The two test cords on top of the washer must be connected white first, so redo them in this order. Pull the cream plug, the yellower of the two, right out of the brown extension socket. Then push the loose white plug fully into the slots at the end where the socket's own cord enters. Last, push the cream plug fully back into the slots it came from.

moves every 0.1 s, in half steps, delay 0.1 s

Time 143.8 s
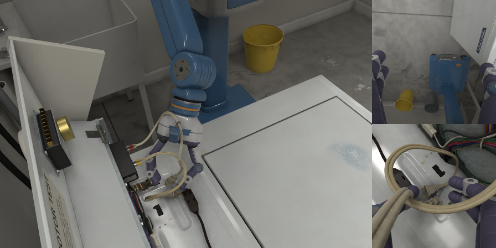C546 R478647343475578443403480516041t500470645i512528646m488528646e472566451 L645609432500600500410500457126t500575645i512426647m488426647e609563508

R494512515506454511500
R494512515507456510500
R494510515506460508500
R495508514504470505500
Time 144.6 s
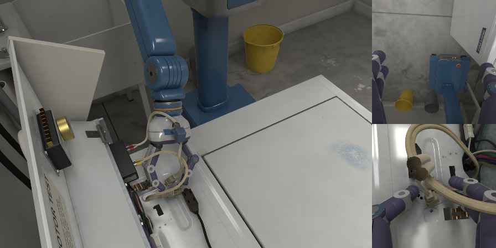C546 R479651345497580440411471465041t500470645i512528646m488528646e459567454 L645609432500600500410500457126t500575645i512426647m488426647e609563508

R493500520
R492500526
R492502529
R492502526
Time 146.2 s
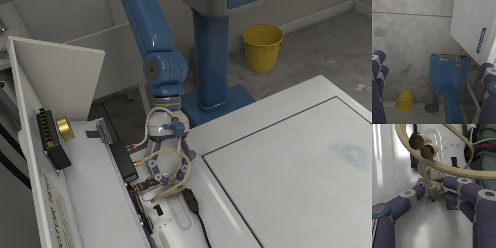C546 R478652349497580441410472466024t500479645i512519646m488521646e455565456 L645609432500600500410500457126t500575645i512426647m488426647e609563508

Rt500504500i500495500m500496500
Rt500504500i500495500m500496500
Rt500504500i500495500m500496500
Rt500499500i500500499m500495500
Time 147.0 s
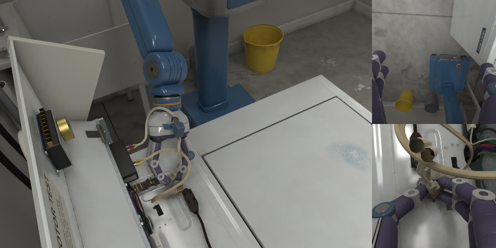C546 R478652349497580441410472466013t500484646i512514647m488515647e455565456 L645609432500600500410500457126t500575645i512426647m488426647e609563508

Ri500491497m500494498
hold
Rt500509496
Rm500496498
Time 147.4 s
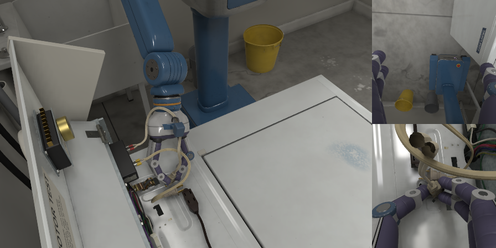C546 R478652349497580441410472466011t500486645i512513647m488513646e455565456 L645609432500600500410500457126t500575645i512426647m488426647e609563508

hold
R496498511
R496494515503506500500i500490496
R494490519504514499500t500510497i500489496m500496499
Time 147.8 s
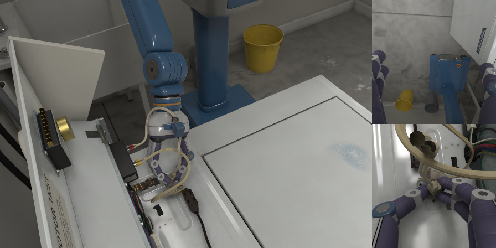C546 R478652349497580441410472466010t500486645i512514647m488512645e455565456 L645609432500600500410500457126t500575645i512426647m488426647e609563508

R490488523509522498500t500510496
R486488525512530499500
R479494526515536496500i500488496
R474500522515540496500t500511496
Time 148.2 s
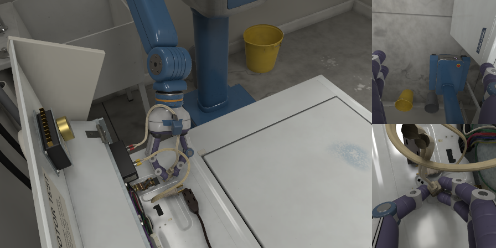C546 R477650351492583445407474475010t500486645i512514647m488512645e458563456 L645609432500600500410500457126t500575645i512426647m488426647e609563508

R473502520518544497500i500488495m500496498
R477504522518544497500i500487495
R482502526516542495500t500511495
R486502528516542495500t500512495m500496499
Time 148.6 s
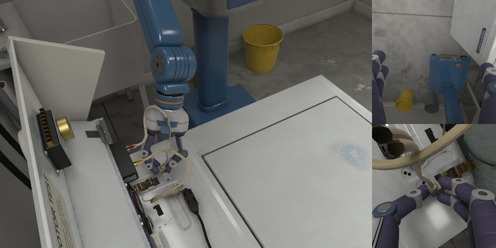C546 R472651355479590462402479504009t500486645i512513647m488511645e464565454 L645609432500600500410500457126t500575645i512426647m488426647e609563508

R494500532518542497500
R501500534519542496500i500486494
R508498534518542494500
R515496536520542493500
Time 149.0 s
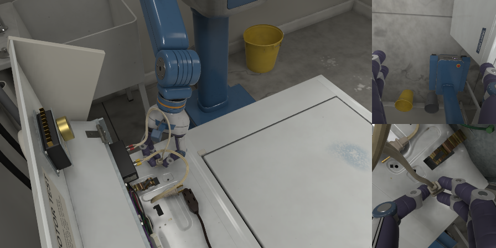C546 R472652360474594478406480527009t500487645i512513647m488511645e469567451 L645609432500600500410500457126t500575645i512426647m488426647e609563508

R523494540520540493500
R528494541520540493500
R530496540520536493500
R530496540520530493500
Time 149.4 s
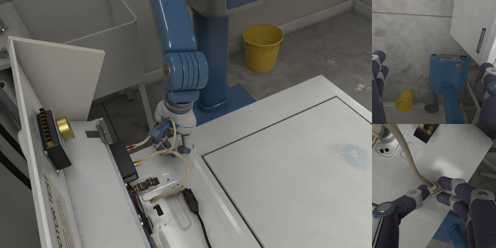C546 R477651368476597502418479554009t500486645i512513647m488511645e475571448 L645609432500600500410500457126t500575645i512426647m488426647e609563508

R524500535516522495500
R514506525510516497500
R506508518
R500506513502504499500
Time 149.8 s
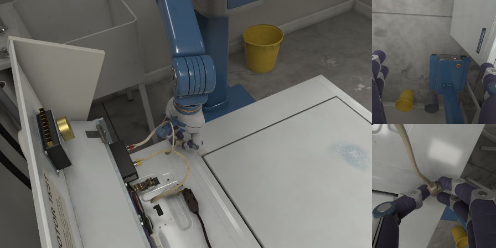C546 R484652373482597517427475564009t500486645i512513647m488511645e479575445 L646609432500600500410500457126t500575645i512426647m488426647e609563508

R496502511
R494502509500502500500t500509496i500489496m500498500
Rt500503499i500496499m500499500
R494500509t500499500i500501500m500501500
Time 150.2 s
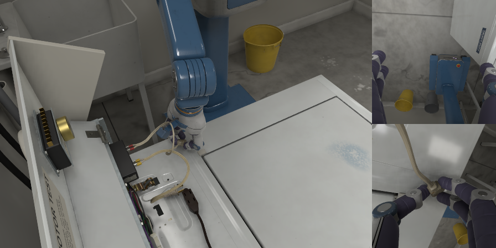C546 R484653374483597518428475565009t500486645i512513647m488511645e479576445 L645609432500600500410500457126t500575645i512426647m488426647e609563508

Rt500497500i500503500m500503500
Rt500495500i500505500m500505500
Rt500487500i500513499m500515501
Rt500489500i500511499m500513501
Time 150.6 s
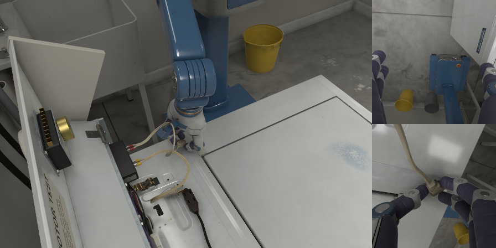C546 R484653374483597518428475565015t500483646i512517647m488514645e479576445 L645609432500600500410500457126t500575645i512426647m488426647e609563508

Rt500493500i500507500m500509501
Ri500502500
hold
hold
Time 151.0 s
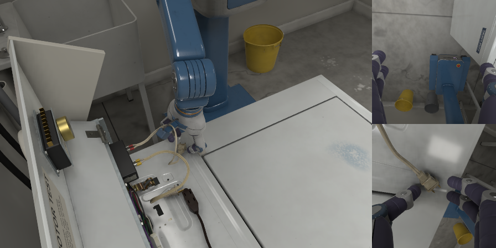C546 R484653374483597518428475565036t500473646i512526647m488525646e479576445 L645609432500600500410500457126t500575645i512426647m488426647e609563508

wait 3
R500498513504498502500t500501500i500498500m500499500
R506498518507494502500
R514500522511488504500
R519500526514484505500
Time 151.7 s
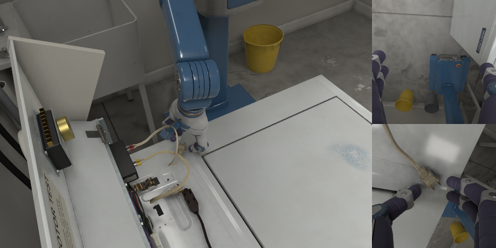C546 R486653375481596521426472562035t500473646i512525647m488525647e481577445 L645609432500600500410500457126t500575645i512426647m488426647e609563508

R523502530515484506500
R521502532512484506500
R517502530508486504500
R510504527507490502500
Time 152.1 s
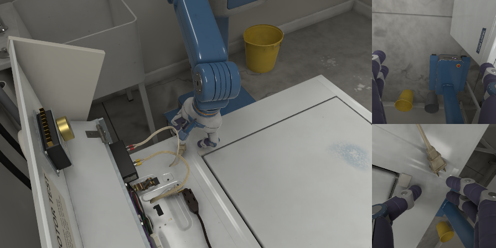C546 R491652377474593526421465550034t500474646i512525647m488525647e487579444 L646609432500600500410500457126t500575645i512426647m488426647e609563508

R502504523
R497504520
hold
hold
R493498510494500505500t500501500m500499500
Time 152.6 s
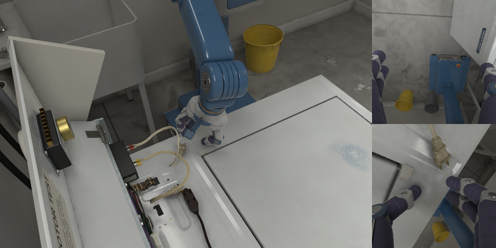C546 R493652378473593526419464547034t500474646i512525647m488525647e489579444 L645609432500600500410500457126t500575645i512426647m488426647e609563508

R490490503484500509500
R489484498472500513500
R488480494465502516500
R488476487460502520500
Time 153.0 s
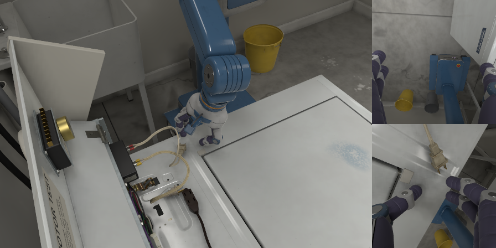C546 R492651377468593517421464550033t500474646i512525647m488524647e488573447 L645609432500600500410500457126t500575645i512426647m488426647e609563508

R485478484457502522500i500499500
R484480479454504522500
R484480479456504521500
R480482477456504521500
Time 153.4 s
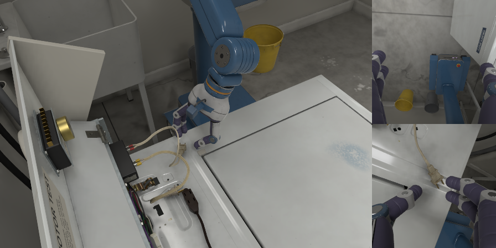C546 R489647372454588489427470562033t500475646i512524647m488524647e489564453 L645609432500600500410500457126t500575645i512426647m488426647e609563508

R479484476457504519500
R478488474465504516500
R479494468471504512500
R479502466482504506500
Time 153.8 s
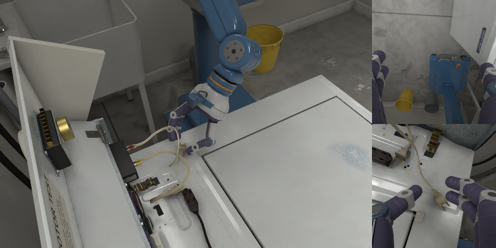C546 R485644365443575466432480571032t500475646i512524647m488524647e490561456 L645609432500600500410500457126t500575645i512426647m488426647e609563508

R478510464
R479512461499500498500
R480516460502500496500
R480516460502500496500
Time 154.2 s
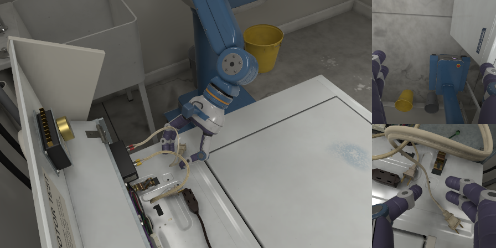C546 R482645356440571462434484574032t500475646i512524647m488524647e490567451 L646609432500600500410500457126t500575645i512426647m488426647e609563508

R481516462502500496500
R481514464504500495500
R480514470505500496500
R484514482503500498500
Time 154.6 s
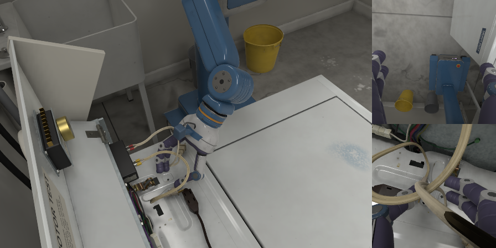C546 R478649347443574464434484573032t500475646i512524647m488524647e490577445 L646609432500600500410500457126t500575645i512426647m488426647e609563508

R488512494502500499500
R491504504
R493500510500500500500
hold
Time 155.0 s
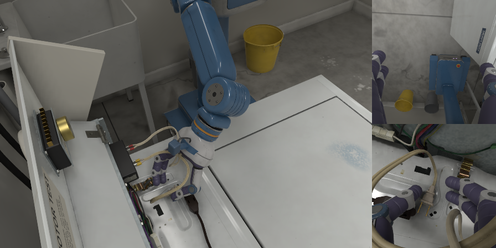C546 R477652342444576466434484573032t500475646i512524647m488524647e490585442 L646609432500600500410500457126t500575645i512426647m488426647e609563508

hold
R490508517
R489512516
R489516516
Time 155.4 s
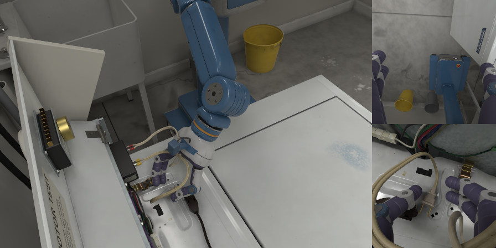C546 R477652341444576466433484573032t500475646i512524647m488524647e490585442 L645609432500600500410500457126t500575645i512426647m488426647e609563508

R489514516500500500500
R490510517
hold
hold
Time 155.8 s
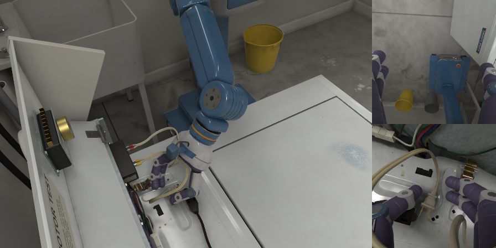C546 R476654341445576465433485573032t500475646i512524647m488524647e490587441 L645609432500600500410500457126t500575645i512426647m488426647e609563508

R493504518501500502500t500505500i500495500m500495500
hold
Rt500505500i500495500m500495500
Rt500505500i500495500m500495500
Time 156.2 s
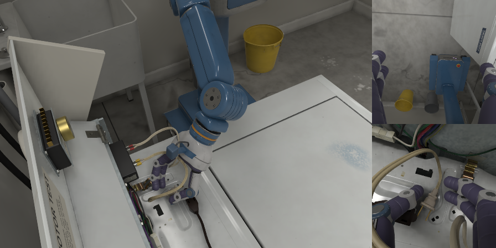C546 R476654340445576465433485573026t500478646i512521647m488521647e490587441 L645609432500600500410500457126t500575645i512426647m488426647e609563508

Rt500505500i500495500m500495500
Rt500505500i500495500m500495500
Rt500505500i500495500m500495500
Rt500505500i500495500m500495500
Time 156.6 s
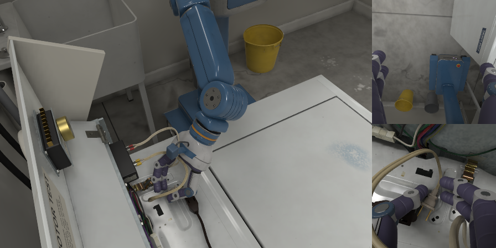C546 R476654340445576465433485573015t500484646i512515647m488515647e490587441 L645609432500600500410500457126t500575645i512426647m488426647e609563508

Rt500505500i500495500m500495500
Rt500500499i500495500m500500499
Ri500495500m500500499
Rt500500499i500495500
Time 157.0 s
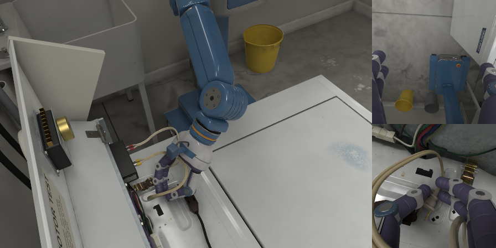C546 R476654340445576465433485573008t500487646i512509647m488514647e490587441 L645609432500600500410500457126t500575645i512426647m488426647e609563508

Ri500494500
Rt500499500i500494500
Rt500501500i500499500
Rt500504499i500498498m500496499
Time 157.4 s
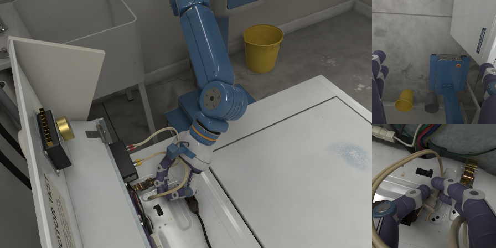C546 R476654340445576465433485573006t500486645i512503647m488514647e490587441 L645609432500600500410500457126t500575645i512426647m488426647e609563508

Rt500506498i500498498m500495499
Rm500495498
Rt500505498i500498499m500494498
hold
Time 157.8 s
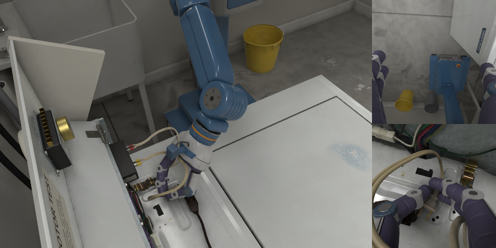C546 R476654340445576465433485573003t500488645i512501645m488514647e490587441 L645609432500600500410500457126t500575645i512426647m488426647e609563508

hold
R494494519500498503500
R496484518496492505500
R502476519494482509500t500504498i500499499
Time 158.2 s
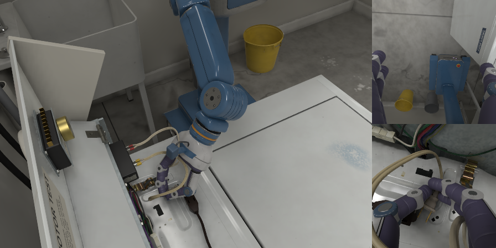C546 R476653340445575464433485572000t500489644i512500645m488512646e490586442 L645609432500600500410500457126t500575645i512426647m488426647e609563508

R506472521492474513500t500504499i500498499m500497499
R512470516489468516500t500505498i500497499m500497499
R512478513490470513500t500501502i500504502m500499502
R507490510493484508500
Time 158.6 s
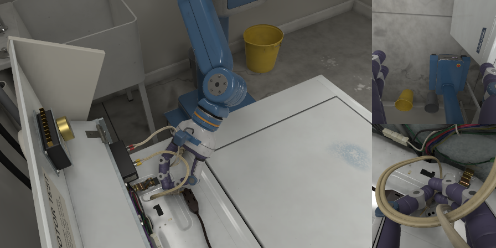C546 R478648342446568451422482560000t500492643i512501645m488507645e487574447 L645609432500600500410500457126t500575645i512426647m488426647e609563508

Rt500501502i500499501m500499502
Rt500504500m500496500
Rt500505500m500495500 L490510517500500500500
Rt500505500m500495500
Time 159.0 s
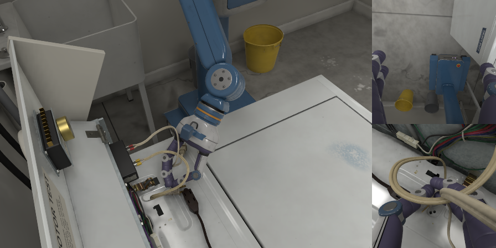C546 R480647342448565445419481555000t500493646i512503647m488506647e487571448 L645609432500600500410500457126t500575645i512426647m488426647e609563508

Rt500503499i500497499m500498499
Rt500508496i500492497m500494497
Rt500513493i500488495m500490495
Rt500514493i500488494m500489495
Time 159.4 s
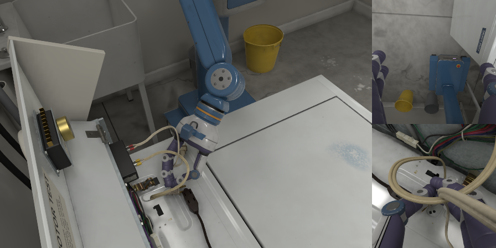C546 R480647342448565445419481555000t500495646i512502647m488503647e487571448 L645609432501600500410500457126t500575645i512426647m488426647e608562509

hold
hold
hold
L493508518
hold
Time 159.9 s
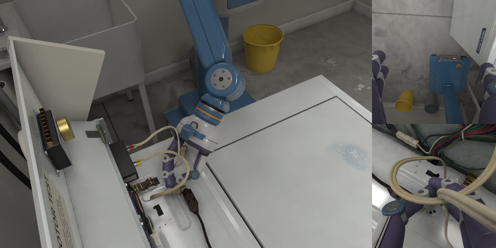C546 R480647342448565445419481555000t500496645i512501647m488502646e487571448 L645609432501600500410500457126t500575645i512426647m488426647e608562509

hold
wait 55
R493498508502502499500t500509495i500493496m500494497
R493500508502506496500t500496498i500506499m500506499
R490502507504510492500t500484500i500518500m500518500
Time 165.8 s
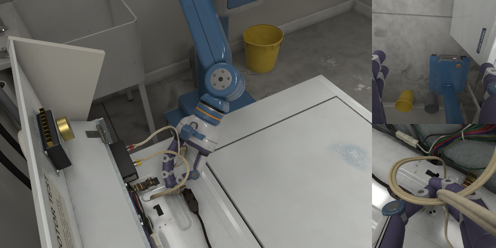C546 R480647342448566446419481555000t500496645i512501647m488502646e487571448 L645609432501600500410500457126t500575645i512426647m488426647e608563509

R489506508507514490500t500480501i500521500m500520501
R486506508507516490500
R487506510506516488500
R487504510506516488500
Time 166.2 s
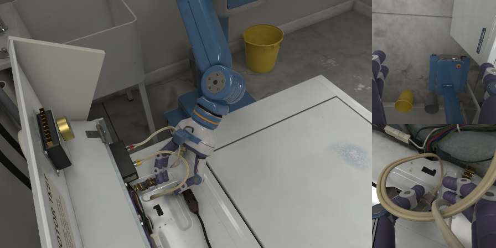C546 R479649343448571453423484561025t500478646i512520646m488520647e487574446 L645609432501600500410500457126t500575645i512426647m488426647e608562509

R487506510509516488500
R487506510509514488500
R488506511507514490500
R490504513506512491500
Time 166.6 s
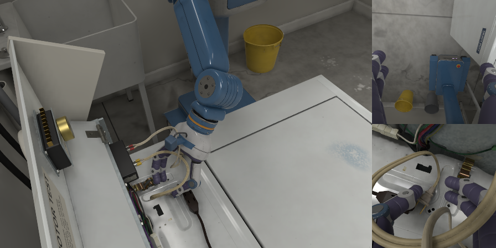C546 R477651343451579464429487569031t500475646i512523646m488523647e487579444 L645609432501600500410500457126t500575645i512426647m488426647e608562509

R489504516504508495500
R490502517502504499500
R492502516
hold
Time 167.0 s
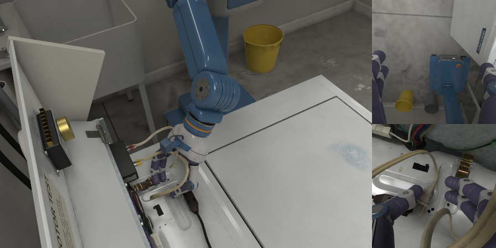C546 R476652343452582468432488572031t500475646i512523646m488523647e487582443 L645609432501600500410500457126t500575645i512426647m488426647e608562509

hold
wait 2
R494504515500502500500
R492508513
R492510513
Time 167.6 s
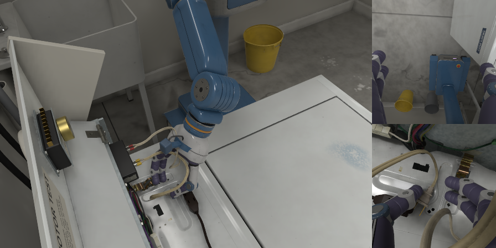C546 R476652343452582468432489573031t500475646i512523646m488523647e487582443 L645609432501600500410500457126t500575645i512426647m488426647e608562509

R492508516
R491504522502500503500
R491500524503498508500
R492498526503498510500
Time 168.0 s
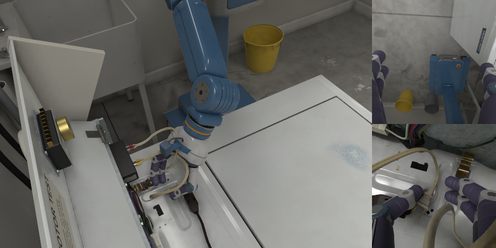C546 R476653344451582469432487572031t500475646i512523646m488523647e487583442 L645609432501600500410500457126t500575645i512426647m488426647e608562509

R492498526503496510500
R494500525503496510500
R494500525502496509500
R494496519502498506500
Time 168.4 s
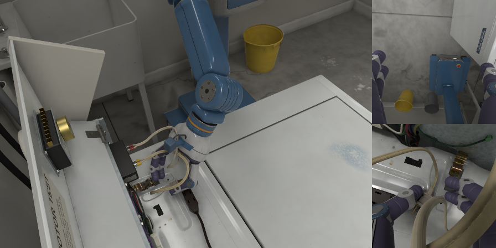C546 R475654347447579469431481570031t500475646i512523646m488523647e487580444 L645609432501600500410500457126t500575645i512426647m488426647e608562509

R494496512
hold
hold
hold
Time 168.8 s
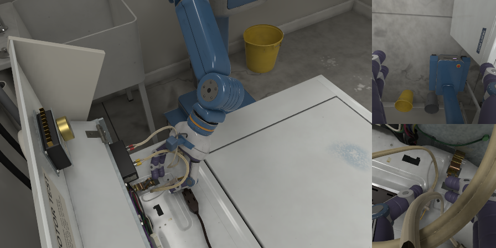C546 R475654347446578469431479569031t500475646i512523646m488523647e487579444 L645609432501600500410500457126t500575645i512426647m488426647e608563509

R494496509498500501500
R496496511500504497500
R500498513503510490500
R502500516506514485500
R503502518507516482500
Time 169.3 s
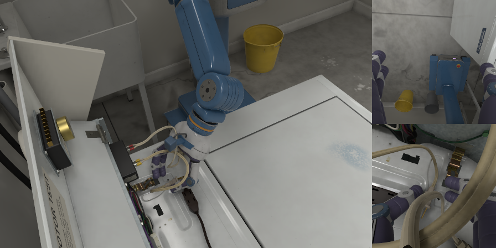C546 R476654348448581472433481571031t500475646i512523646m488523647e487580444 L645609432501600500410500457126t500575645i512426647m488426647e608562509

R502502519506512485500
R497504520
hold
R493502518501502502500
